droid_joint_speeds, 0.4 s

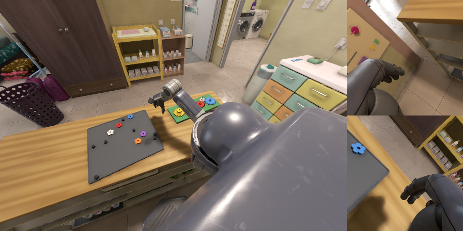R joints 75 45 -61 102 36 -82 11, 487 -400 909, 0 -1 -100, 98 -20 0, 57, tips 15 11 124, 23 82 125, 6 83 125, -10 40 66, -22 39 60. L joints 106 4 -61 127 12 -92 -10, 331 410 875, 0 0 -100, -87 -50 0, 96, tips 15 12 123, 21 -106 124, 4 -106 125, -13 -107 122, -28 -104 102. Torso joints 560. Base. Head -50 48. Camera 83 -61 1420, 43 -51 -74, -76 -65 0

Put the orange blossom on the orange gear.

[-0.30, -0.03, -0.13, 0.18, 0.17, -0.01, -0.14, 0.40, 0.000, 0.000, 0.000, 0.000, 0.000, 0.000, 0.000, 0.000, 0.000, 0.000, 0.000, 0.000, 0.000, 0.000, 0.000, 0.00, 0.00, 0.00, 0.00, 0.00, 0.00, 0.00, 0.00, 0.000, 0.000, 0.000, 0.000, 0.000, 0.000, 0.000, 0.000, 0.000, 0.000, 0.000, 0.000, 0.000, 0.000, 0.000, 0.000, 0.000, 0.000, 0.000, 0.00, 0.00]
